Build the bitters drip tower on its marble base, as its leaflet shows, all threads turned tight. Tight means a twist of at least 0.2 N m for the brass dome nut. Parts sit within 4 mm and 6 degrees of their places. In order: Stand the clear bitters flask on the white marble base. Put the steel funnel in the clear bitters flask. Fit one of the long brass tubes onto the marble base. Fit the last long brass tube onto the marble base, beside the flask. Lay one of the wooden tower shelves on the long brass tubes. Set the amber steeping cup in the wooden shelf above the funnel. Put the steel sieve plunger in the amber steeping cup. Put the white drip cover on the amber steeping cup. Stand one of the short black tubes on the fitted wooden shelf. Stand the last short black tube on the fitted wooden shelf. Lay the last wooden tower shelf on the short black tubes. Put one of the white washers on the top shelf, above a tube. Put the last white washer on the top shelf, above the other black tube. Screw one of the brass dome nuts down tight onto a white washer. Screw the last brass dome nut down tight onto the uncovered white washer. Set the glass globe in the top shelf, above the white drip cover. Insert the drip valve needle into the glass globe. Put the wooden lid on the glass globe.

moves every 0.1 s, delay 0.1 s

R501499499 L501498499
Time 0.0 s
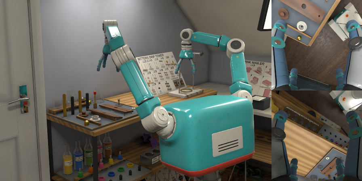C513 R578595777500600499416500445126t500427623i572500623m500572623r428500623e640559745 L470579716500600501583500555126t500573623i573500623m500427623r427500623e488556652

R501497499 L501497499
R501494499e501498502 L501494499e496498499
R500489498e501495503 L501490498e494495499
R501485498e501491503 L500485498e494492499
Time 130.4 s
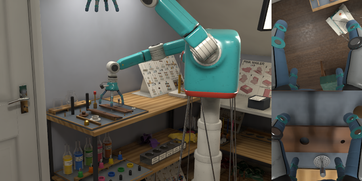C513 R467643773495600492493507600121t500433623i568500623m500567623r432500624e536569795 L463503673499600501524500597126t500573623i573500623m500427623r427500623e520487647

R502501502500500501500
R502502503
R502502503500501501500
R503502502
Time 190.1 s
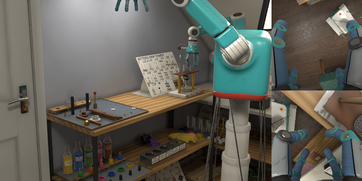C513 R595597838498600500574501567046t500470623i530500623m500530623r470500623e667525834 L498503674499600501531500595126t500573623i573500623m500427623r427500623e553486646

R464520469500495499500e462546514
R459520472500495500500e457548510 Le500499499
R457521475500496500500
R457520477500495500500
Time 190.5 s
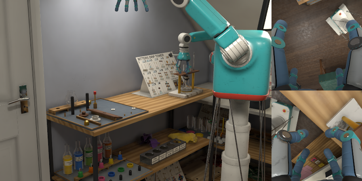C513 R578606825499600500569501572046t500470623i530500623m500530623r470500623e652544840 L497503674499600501531500595126t500573623i573500623m500427623r427500623e553487646

R457520477500495500500
R456520477500495500500
R455520477500495500500
R456520477500495500500
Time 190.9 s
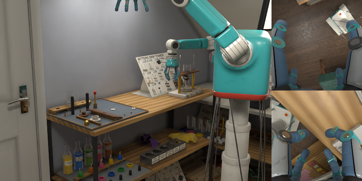C513 R559616816500600499564500577046t500470623i530500623m500530623r470500623e631560837 L498503674499600501531500595126t500573623i573500623m500427623r427500623e553486646

R457520477500495501500
R458519478500495501500
R460518479500495500500
R466515482500496500500
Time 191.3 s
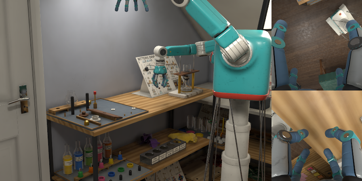C513 R540625806500600499558501582046t500470623i530500623m500530623r470500623e611568828 L498503674499600501531500595126t500573623i573500623m500427623r427500623e553486646

R477510487501497501500
R487505493
R495501497
hold
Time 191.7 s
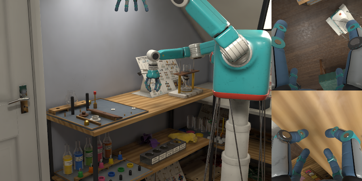C513 R530630802500600500555500584046t500470623i530500623m500530623r470500623e600571820 L497503674499600501531500595126t500573623i573500623m500427623r427500623e553486646

hold
hold
B501500502
B504500509
B509500522
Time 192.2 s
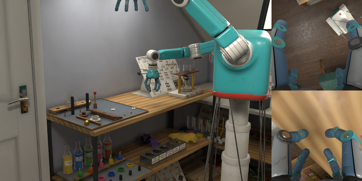C513 R530630802500600500555500584046t500470623i530500623m500530623r470500623e600571820 L497503674499600501531500595126t500573623i573500623m500427623r427500623e553486646

R500499499 L500499499 B514501537
R499499498500499500500 L499499498 B519502549
B524504557
L499500499 B527506562
